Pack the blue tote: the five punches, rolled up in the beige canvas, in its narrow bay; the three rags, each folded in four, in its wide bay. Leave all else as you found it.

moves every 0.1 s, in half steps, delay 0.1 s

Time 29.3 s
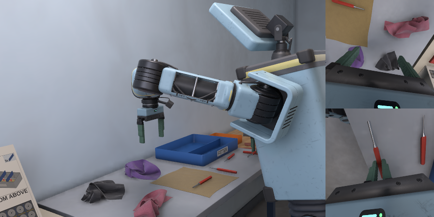C508 R608626677500600500420500560013e681546686 L484584591500600499441500420110e489518516

R464500467e454498519
R456500461e441498521
R447498452e429502523
R444500445
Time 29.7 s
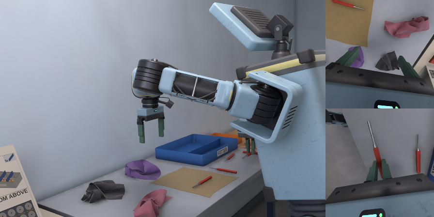C508 R599626669500600500420500560013e671546690 L484584591500600499441499420110e489518516

R440500443
R435500440
R431500435
R428498432e392508499
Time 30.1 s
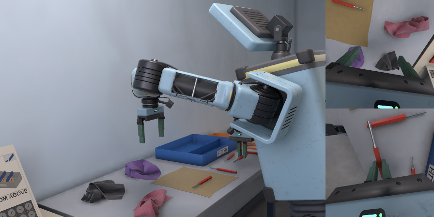C508 R586626657500600500420500560013e652548694 L484584591500600499441499420110e489518516

R428500432e390506490
R427500433e392508483
R430500433498502501500e397512476
R431498435
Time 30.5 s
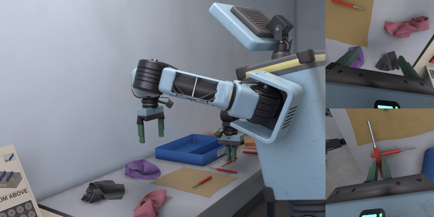C508 R570626642500600500420500560013e628550692 L484584591500600499441499420110e489518516

R433498438
R437498440
R441500445
R445500449
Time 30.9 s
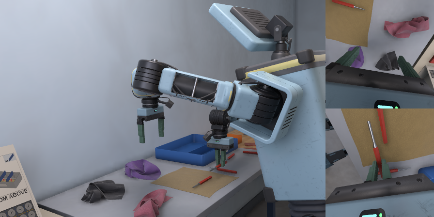C508 R556626628500600500421500561013e608553685 L484584591500600499441499420110e489518516

R454500455
R462500461
R468498469
R476500476
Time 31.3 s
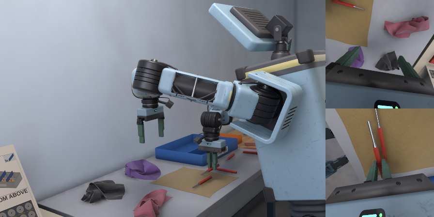C508 R546626619500600500421500561013e596555677 L484584591500600499441499420110e489518516

R484504482
R487510487
R489518489e486504486
R491526489
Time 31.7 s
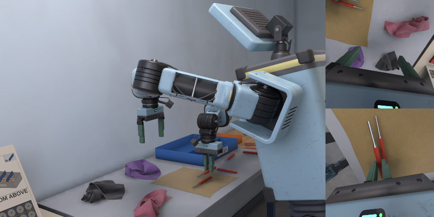C508 R542627615500600500421500561013e591556673 L484584591500600499441500420110e489518516

R493526491
R495526494
R495520497
R498514497
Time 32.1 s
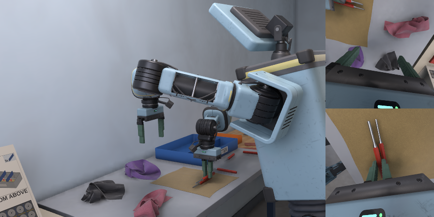C508 R540633614500600500421500561013e589559670 L484584591500600499441500420110e489518516

hold
R499502498
hold
hold
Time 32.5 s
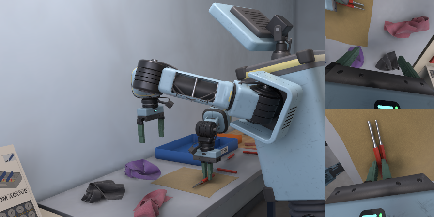C508 R540635613500600500421500561013e589560670 L484584591500600499441500420110e489518516

hold
R500498500502500499509
hold
R500500500500500500511
hold
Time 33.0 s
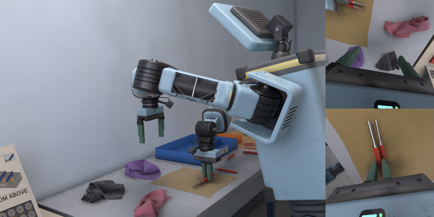C508 R540634613500600500421500561020e588560669 L484584591500600499441500420110e489518516

hold
hold
hold
hold
R502482503500500500503
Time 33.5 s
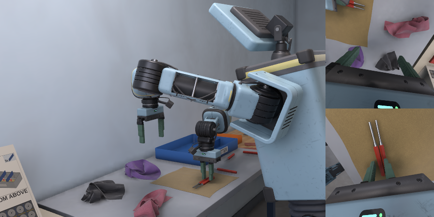C508 R540635613500600500421500561024e589560669 L484584591500600499441500420110e489518516

R505464506500500500504
R505462509
R507474512
R510486520
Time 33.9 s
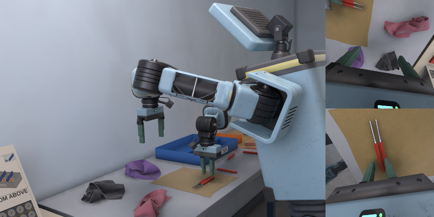C508 R541629614500600500420500561028e590557671 L484584591500600500441500420110e489518516

R514496527500498500500
R518500536500496500500
R523500548
R529500559500498500500
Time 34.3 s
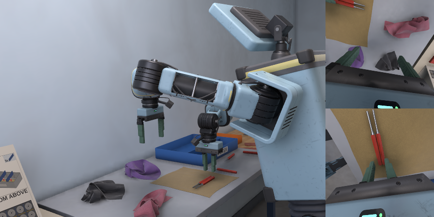C508 R544627620500600500420500560028e594555676 L484584591500600499441500420110e489518516

R531500565500496500500
R534500572
R538500580500498500500
R541500585502496499500e574482536
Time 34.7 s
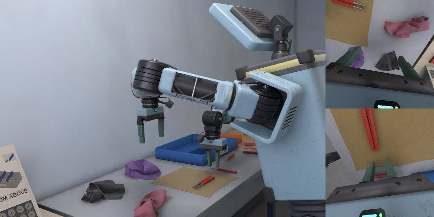C508 R551627634500600500418500558028e606554684 L484584591500600500441500420110e489518516

R542502589e573480531
R542500592500498500500
R543502591499496498500
R542498592500496500500
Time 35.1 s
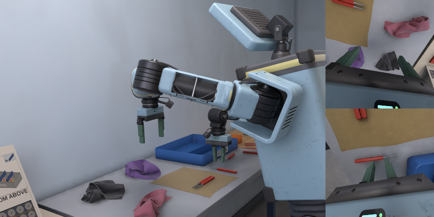C508 R560627653500600500417500556028e623551691 L484584591500600499441500420110e489518516

R542500592
R540500586500498500500
R537500583502496499500
R535500580
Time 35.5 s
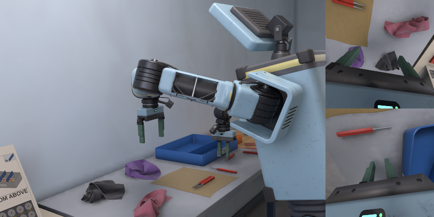C508 R569627673500600500416500554028e639549694 L484584591500600500441500420110e489518516

R534500575500498500500e541490501
R529502566500496500500
R525500557
R520500545500498500500
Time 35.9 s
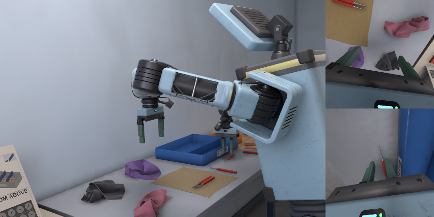C508 R576627689500600500414500552028e649547694 L484584591500600500441500420110e489518516

R517500538500498500500
R512506529
R509514521
R506526518
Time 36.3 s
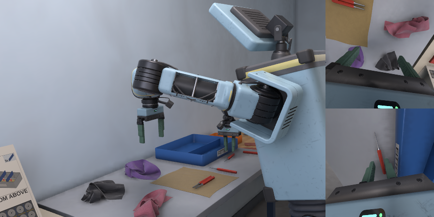C508 R580627698500600500414500551028e653547694 L484584591500600499441500420110e489518516

R507534515
R506540511
R503538508
R501524504
